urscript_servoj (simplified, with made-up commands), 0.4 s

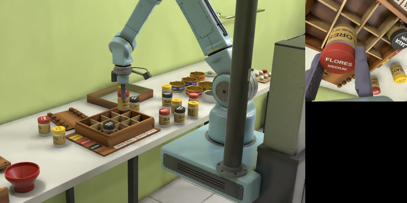R joints -1 30 12 119 -20 37 -34, 487 75 913, 0 0 -100, -71 71 0, 43. Torso joints 517. Base. Camera -591 1124 1453, 62 -70 -35, -74 -67 1
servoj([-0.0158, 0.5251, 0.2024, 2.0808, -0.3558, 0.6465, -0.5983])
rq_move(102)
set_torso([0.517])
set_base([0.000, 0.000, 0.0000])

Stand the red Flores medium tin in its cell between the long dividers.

servoj([0.0854, 0.5728, 0.1890, 2.0709, -0.3649, 0.6023, -0.6819])
rq_move(133)
set_base([0.000, 0.000, -0.0001])
